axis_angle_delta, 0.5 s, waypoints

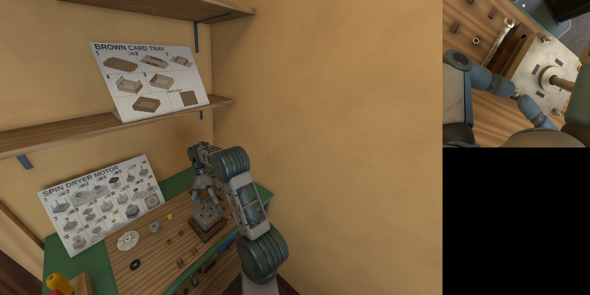R 540 -17 102, -40 -6 -91, -17 98 1, 12, tips 0 -15 128, 124 0 139, 0 15 127, -124 0 139. Base. Camera 24 129 728, 80 -33 -50, -38 -93 0

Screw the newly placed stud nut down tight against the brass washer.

position: 0.2 -0.2 -0.1; rotation: -0.02 -0.01 1.00 37.1; thumb: 0.0 0.0 0.0; index: 0.0 0.0 -0.1; middle: 0.0 0.0 0.0; ring: 0.0 0.0 -0.1
base: 0.0 0.0 0.0
